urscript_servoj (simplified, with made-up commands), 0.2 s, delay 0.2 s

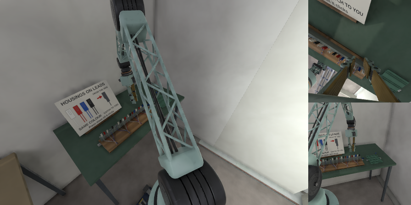R joints 28 52 88 -6 55 -48, 722 -396 126, -26 3 -97, 40 -91 -13, 34. Torso joints 181. Camera 34 146 820, 49 -58 -64, -76 -64 0
servoj([0.4816, 0.8991, 1.5284, -0.1122, 0.9622, -0.8354])
rq_move(206)
set_torso([0.181])

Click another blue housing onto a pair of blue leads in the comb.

servoj([0.6262, 0.9398, 1.4293, -0.0200, 0.8901, -1.1953])
